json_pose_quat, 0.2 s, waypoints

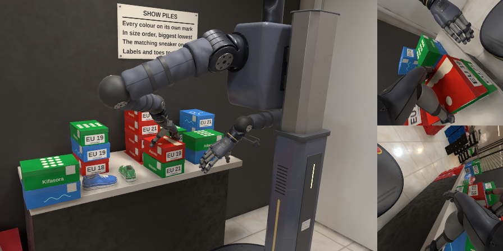R 274 10 24, 40 -4 -91, -9 99 -9, 96, tips 15 -25 115, 21 119 116, 4 120 117, -13 120 113, -27 112 96. L 417 195 117, 40 11 -91, -4 99 10, 96, tips 16 15 121, 21 -112 120, 4 -109 124, -13 -108 121, -28 -103 103. Base. Camera -664 855 508, 78 -57 -23, -58 -81 4
{"right": {"position": [0.274, 0.010, 0.024], "rotation": [0.204, -0.052, 0.977, -0.033], "gripper": 0.096, "thumb": [0.015, -0.025, 0.115], "index": [0.021, 0.119, 0.116], "middle": [0.004, 0.120, 0.117], "ring": [-0.013, 0.120, 0.113], "little": [-0.027, 0.112, 0.096]}, "left": {"position": [0.417, 0.195, 0.117], "rotation": [0.207, -0.011, 0.977, 0.052], "gripper": 0.096, "thumb": [0.016, 0.015, 0.121], "index": [0.021, -0.112, 0.120], "middle": [0.004, -0.109, 0.124], "ring": [-0.013, -0.108, 0.121], "little": [-0.028, -0.103, 0.103]}, "base": [0.000, 0.000, 0.000]}

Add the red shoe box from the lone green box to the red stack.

{"right": {"position": [0.274, 0.009, 0.025], "gripper": 0.095, "little": [-0.028, 0.114, 0.095]}, "left": {"position": [0.416, 0.193, 0.144], "rotation": [0.209, -0.009, 0.977, 0.051], "gripper": 0.094, "thumb": [0.015, 0.001, 0.124], "index": [0.021, -0.103, 0.123], "middle": [0.004, -0.101, 0.126], "ring": [-0.013, -0.102, 0.123], "little": [-0.028, -0.104, 0.103]}}
